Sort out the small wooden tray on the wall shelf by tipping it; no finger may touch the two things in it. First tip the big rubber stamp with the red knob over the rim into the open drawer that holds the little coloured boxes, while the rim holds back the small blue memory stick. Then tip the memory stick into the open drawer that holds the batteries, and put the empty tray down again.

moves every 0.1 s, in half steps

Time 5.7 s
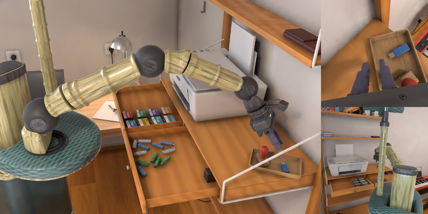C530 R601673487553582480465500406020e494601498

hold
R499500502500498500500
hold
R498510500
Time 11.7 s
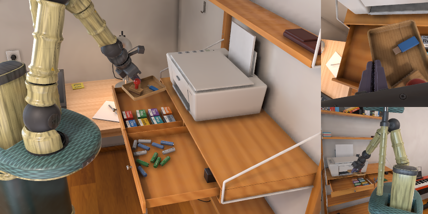C530 R478659585536580547560519422003e425552515

R471500604
R473506601502500501500
R475512601505500505500
R476518598513502509500
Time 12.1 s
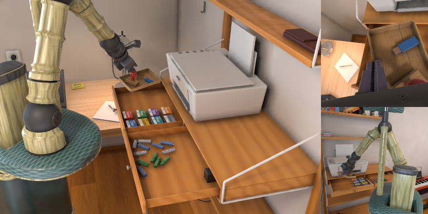C530 R472661608534580550559523423003e422557531

R473522595520502514500
R479526575525502517500e532528540
R491526547527500520500e543526527
R502524518528500522500e555520507
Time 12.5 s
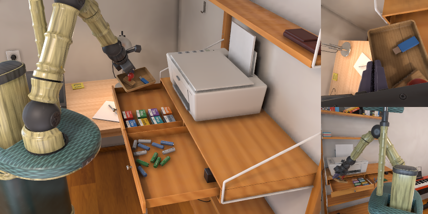C530 R468667623524573564554545428003e429564540

R508520498528500522500
R510512489530500522500
R511502485528500522500
R512490483527500520500
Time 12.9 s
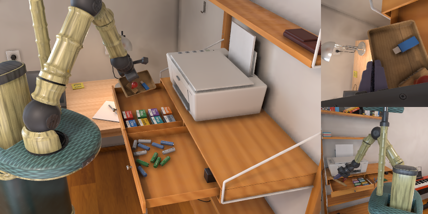C530 R471669621513561578544567440003e442567538

R512482483527500520500
R510480483528498522500
R512480483528498522500
R514484480527500520500e543516483
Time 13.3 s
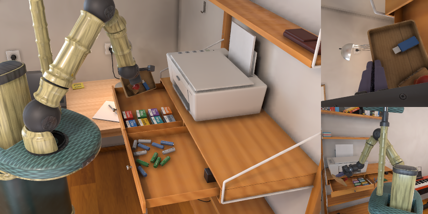C530 R474665617504544590531585457003e454569531

R513484478529500520500e542520488
R515486478527500520500
R517488477528500522500
R517490477528500522500
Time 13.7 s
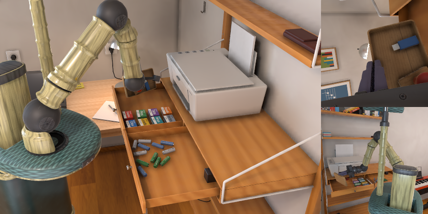C530 R477662612499524597517596477003e464574528

R516490480527500520500
R514492482524500515500
R511494487519500512500
R501492498513500509500
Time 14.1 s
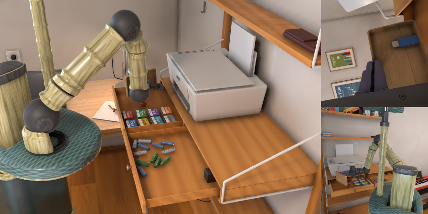C530 R480661608498507600505600493003e473582525

R492490508505500505500
R490490511
R492490510
R494494508
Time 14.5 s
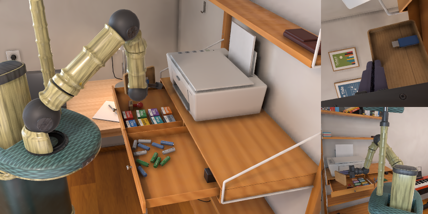C530 R478658610498506600504600494003e473581525

R495496505
hold
hold
hold
R497498503497500497500
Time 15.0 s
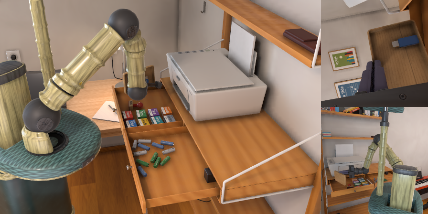C530 R478658611497506600504600494003e473581525

R495494505492500494500
R491486506485500487500
R491482504477502483500
R497482488473504482500
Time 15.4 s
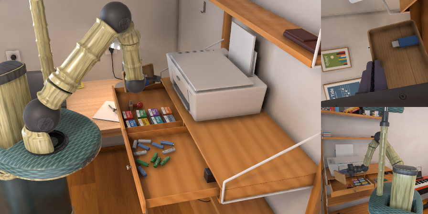C530 R476656612499517598513598483003e465574525

R509486467475506483500e441448477
R525490441483506488500e463462468
R535494422492508494500e486474458
R542498410498508499500e501484454
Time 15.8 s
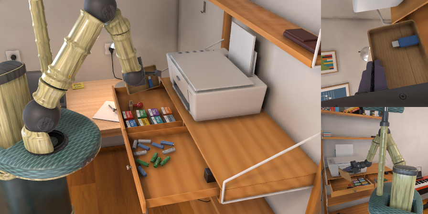C530 R481654600506530595520593469003e457565518

R541500406500508500500
R535500405500508500500
R530500404500508500500
R525500406500508498500
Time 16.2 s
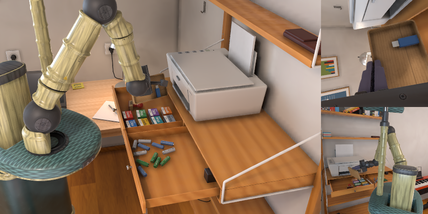C530 R489654579512531594518593468003e458563507

R526500403500508498500
R531500400500508500500
R531500400500510500500
R528500401500510500500
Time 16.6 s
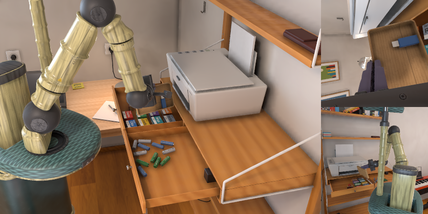C530 R495654557519531593517593466003e458562496

R526498403500508500500e503500460
R528500403500508500500
R528500403500508500500
R524500402500508500500
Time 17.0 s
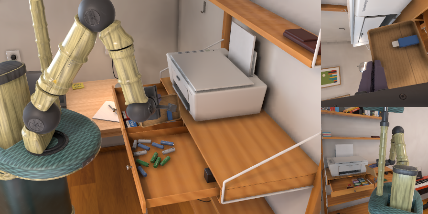C530 R500654535525531592514593465003e459562486

R522500402500508500500
R519500401500508500500
R517500399500510500500
R515498400500510502500
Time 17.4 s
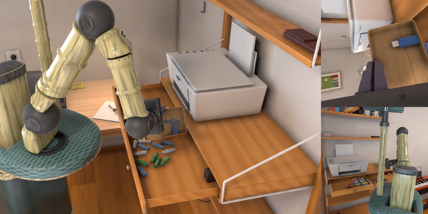C530 R504654513531531590512593465003e460564476

R513498402502508501500
R518498403510508506500
R522498402519508510500
R524506410523506511500
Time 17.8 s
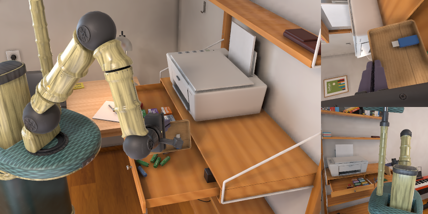C530 R508653491535525590505596471003e463569464

R521514427526504514500
R518520448528504516500e544562450
R512524464530504513500
R514522472530504513500
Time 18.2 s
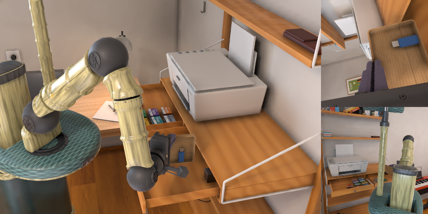C530 R512658478536510593494600492003e472582452

R515518476528504516500e517550453
R513510478528504516500e504544448
R511504477528504514500e495540446
R509502479525504510500e488532449
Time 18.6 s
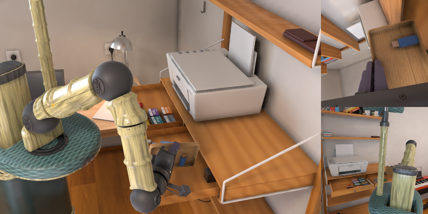C530 R515661472538493592483597514003e473592441

R508500482521504509500e485526454
R504490485516504508500e483516465
R501482485515504504500e481506474
R501478487517502504500e479506472
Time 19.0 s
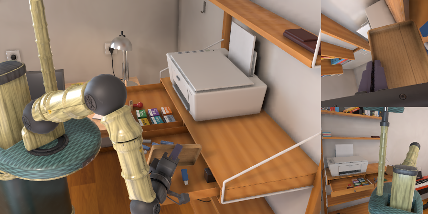C530 R516659469542482589478593528003e470596433

R503478487517502504500e476506469
R502482489513502503500e477504473
R499490494e483502481
R500496498
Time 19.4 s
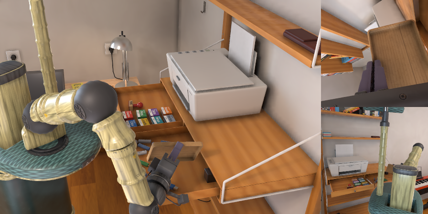C530 R517655467543475587477590537003e465597428

hold
hold
hold
R499496504498500499500
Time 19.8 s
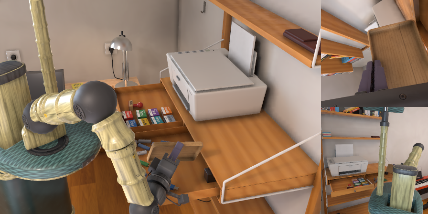C530 R517655466543475587477590537003e465597427

R496492509491500498500
R493484522476498493500
R491480533463496490500
R494482534456498488500
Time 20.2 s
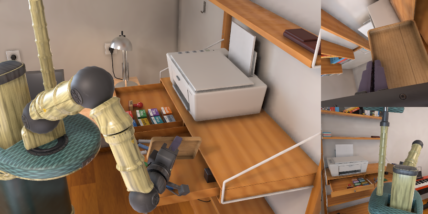C530 R516653471541489591480596521003e463588434

R498486535452502487500
R513492536450506487500
R531498536450508489500
R556506536452510489500
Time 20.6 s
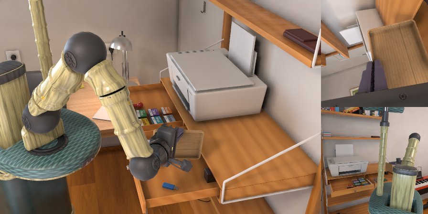C530 R519651479544519588489598484003e458573448

R576510533450514489500
R590514532449516492500
R596516532449516494500
R602522531450516496500
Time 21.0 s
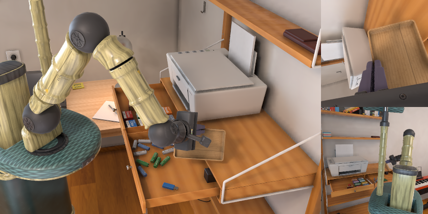C530 R538654486554547570492586449003e459566463

R607526526450518498500
R608528521451518500500
R606530520451518502500
R603532516453518501500
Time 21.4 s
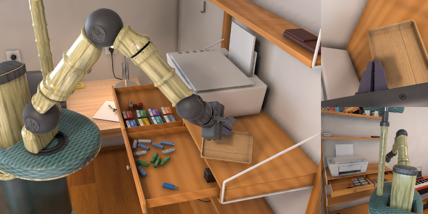C530 R561661490561568541484561422003e467569477

R597532511455516503500
R591532509458514504500
R584532508460514505500
R576528508465512506500
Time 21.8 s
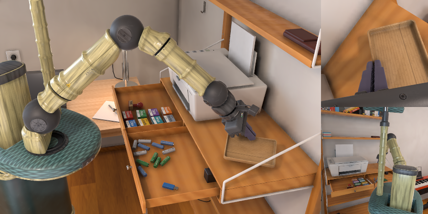C530 R581668492561579510473533410003e480580499

R559524506470508505500
R540522505477504506500
R529520501479504505500
R529520499479504505500e525582570
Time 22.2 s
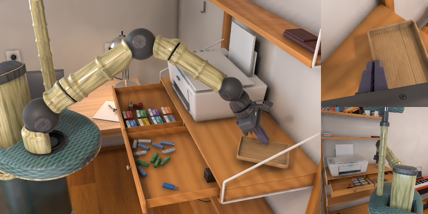C530 R591672492557582492468514406003e487595516

R529520501481504507500e524598574
R526518504483502506500e519604563
R515518503488502503500e515586544
R506518499494500499500
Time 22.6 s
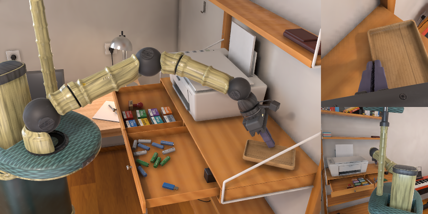C530 R597677493554582481466501406003e492616529

R501518496
R499518496
R500516498
R500510500
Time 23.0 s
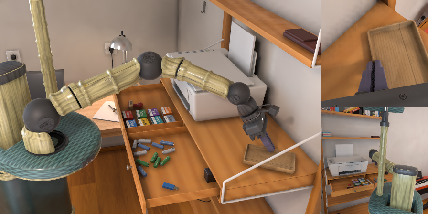C530 R597681493554582480466500406003e493619530

R498502499500500500521
R498502499
hold
R500502500
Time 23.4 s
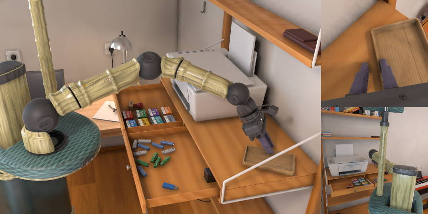C530 R597681493554582481466500406024e492619531

R501498498
R499492496
R490478500
R471458509
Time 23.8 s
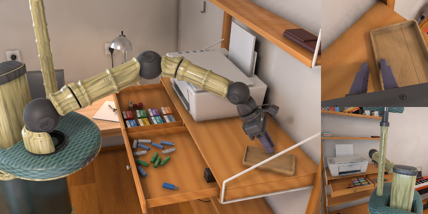C530 R596679493554582480466500406024e492617531

R455446517500500500540
R444440524500500500540
R440442523500500500540
R440446523500500500540
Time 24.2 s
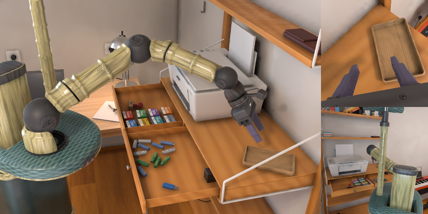C530 R585667497554582481466501406072e482604539

R450456516498502500538
R468470512
R485488506500500502500
R497498503
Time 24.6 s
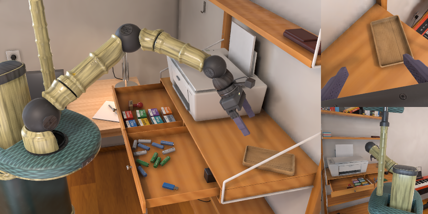C530 R577660500554582480465500406110e475598543

hold
hold
hold
R500500500
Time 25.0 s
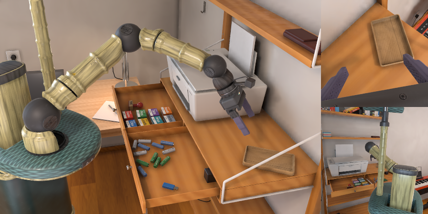C530 R577660500554582480465500406110e475598543

hold
hold
R500500498
hold
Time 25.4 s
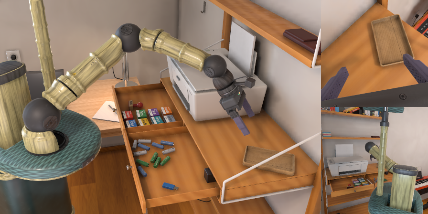C530 R577660500554582480465500406110e475598543

hold
hold
hold
hold
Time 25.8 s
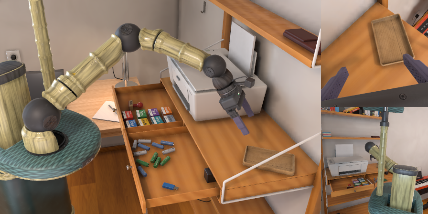C530 R577660501554582480466500406110e475598543

R501500496500500500500
R501500496
